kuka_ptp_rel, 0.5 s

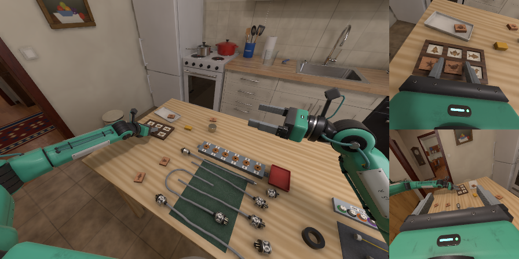R joints 32 45 -14 130 -91 47 -8, 524 -135 324, 44 89 -7, 89 -45 -8, 110. L joints 57 60 -71 93 48 -27 -150, 743 348 38, 79 -28 -54, -33 -94 0, 52. Torso joints 571. Camera 139 12 572, 76 10 -65, 13 -99 0

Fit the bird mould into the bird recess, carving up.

L: PTP_REL {A1 -0.45, A2 -0.25, A3 -0.10, A4 -0.44, A5 -0.45, A6 0.55, A7 0.18}
L: GRIP(37.9)
